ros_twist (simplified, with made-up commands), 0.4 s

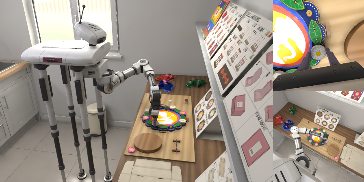R 619 -56 62, 0 0 -100, 1 -100 0, 49. Base. Camera 774 -1497 1005, -18 89 -43, 98 19 -2

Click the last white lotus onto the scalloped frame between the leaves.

twist: {linear: {x: -0.002, y: -0.002, z: -0.016}, angular: {x: 0.00, y: 0.00, z: 0.00}}
gripper: {position: 0.039}
cmd_vel: {linear: {x: 0.000, y: 0.000}, angular: {z: 0.000}}
